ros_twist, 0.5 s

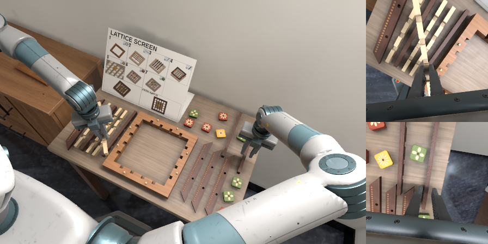R 617 -409 59, 0 0 -100, -1 -100 0, 25. L 413 138 88, 3 -3 -100, 65 -76 4, 11. Base. Camera 98 -303 940, 51 18 -84, 41 -91 5

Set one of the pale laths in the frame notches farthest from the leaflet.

right_twist: {linear: {x: 0.000, y: -0.001, z: -0.001}, angular: {x: 0.00, y: 0.00, z: 0.00}}
right_gripper: {position: 0.025}
left_twist: {linear: {x: -0.016, y: -0.245, z: -0.004}, angular: {x: -0.03, y: -0.06, z: 0.87}}
left_gripper: {position: 0.000}
cmd_vel: {linear: {x: 0.000, y: 0.000}, angular: {z: 0.000}}
